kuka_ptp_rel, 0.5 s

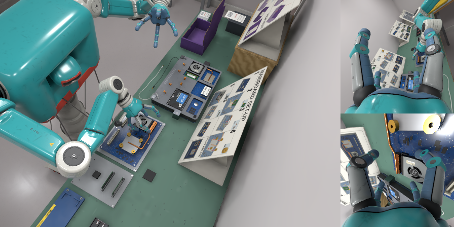R joints 74 22 -75 112 -148 99 152, 449 -5 50, 65 3 -76, -47 80 -37, 98, tips 0 -55 123, 54 0 123, 0 56 123, -56 0 123. L joints 17 58 16 128 -58 55 -118, 380 231 315, 31 -95 -7, -95 -31 5, 126, tips 0 73 123, 73 0 123, 0 -73 123, -73 0 123. Torso joints 377. Base. Camera 661 -440 866, -14 53 -84, 92 37 8

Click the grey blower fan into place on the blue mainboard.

R: PTP_REL {A1 1.17, A2 -0.38, A3 0.60, A4 0.49, A5 0.85, A6 1.91, A7 -0.28}
R: GRIP(72.0)
R: SET_thumb({thumb_x 0.0, thumb_y 11.9, thumb_z 0.1})
R: SET_index({index_x -20.3, index_y 0.0, index_z 1.1})
R: SET_middle({middle_x 0.0, middle_y -14.0, middle_z 0.3})
R: SET_ring({ring_x 16.3, ring_y 0.0, ring_z 0.1})
